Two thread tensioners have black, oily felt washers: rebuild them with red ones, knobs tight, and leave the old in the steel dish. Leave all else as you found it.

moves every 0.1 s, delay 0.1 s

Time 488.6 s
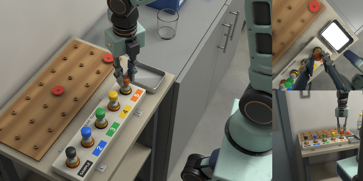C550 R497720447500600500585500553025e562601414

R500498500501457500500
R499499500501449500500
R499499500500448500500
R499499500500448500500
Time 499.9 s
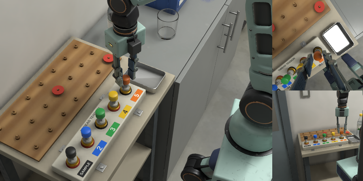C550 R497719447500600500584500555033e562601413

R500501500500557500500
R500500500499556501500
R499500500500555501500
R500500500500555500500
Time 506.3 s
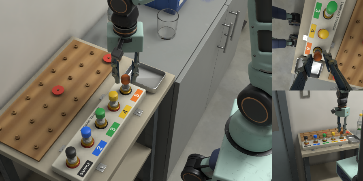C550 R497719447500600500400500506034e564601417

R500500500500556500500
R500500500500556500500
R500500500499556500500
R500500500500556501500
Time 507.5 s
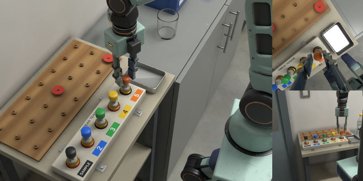C550 R497719447501600500584500555034e562601413

R500500500500556500500
R500500500500556500500
R500500500500557501500
R500500500500556501500
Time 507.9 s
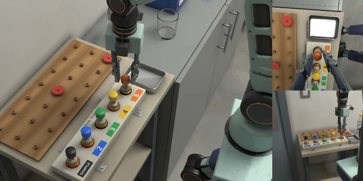C550 R497719447501600500597500474034e561601412

R500500500499556500500
R500500500499556500500
R500500500500556500500
R500500500500553500500
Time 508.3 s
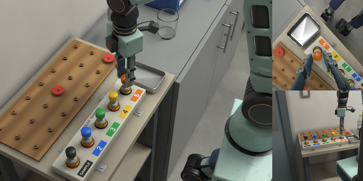C550 R497719447500600499546499411034e561601411

R500500500500535500500
R500500500500517500500
R500500500500506500500
hold
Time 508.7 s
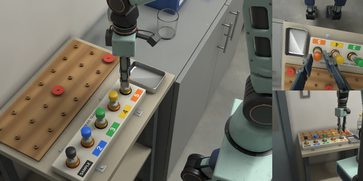C550 R497719447500600500493500400034e560601410

hold
R500500500500499500484
hold
hold
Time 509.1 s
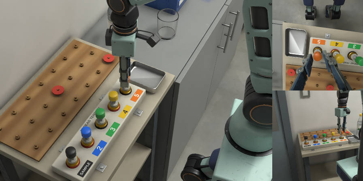C550 R497719447500600500492500400033e560601410

hold
hold
hold
R500499499500497500500
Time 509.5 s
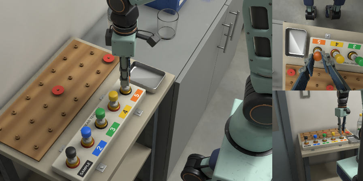C550 R497719447500600500492500400024e560601410

R500499499500479500500
R500499499500459500500
R500499499500449500500
R500499499500447500500e504499506
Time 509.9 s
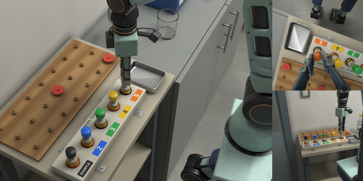C550 R497719447500600500523500403024e561601411

R500499499500447500500
R500499499500448500500
R500499499501448500500
R500499499501448500500
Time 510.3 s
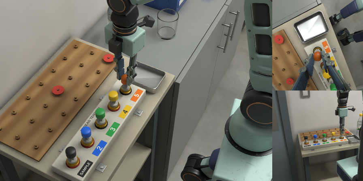C550 R497719447500600500585499447024e562601413

R500499499500448500500
R500499499500448500500
R500499499500447500500
R500499499500447499500
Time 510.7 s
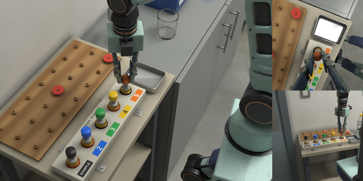C550 R497719447500600500598500522024e562601413

R500499499500448499500
R500499499500448500500
R500499499501448500500
R500499499501448499500
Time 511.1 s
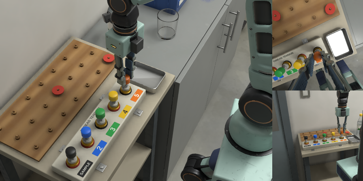C550 R497719447500600500553500585024e563601414

R500499499501447499500
R500499499501448500500
R500499499501448500500
R500499500501448500500
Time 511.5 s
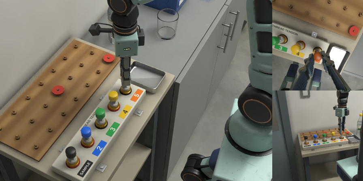C550 R497719447500600500477500597024e563601415

R500499500501447500500
R500499500501447500500
R500499500501447500500
R500499500501448500500
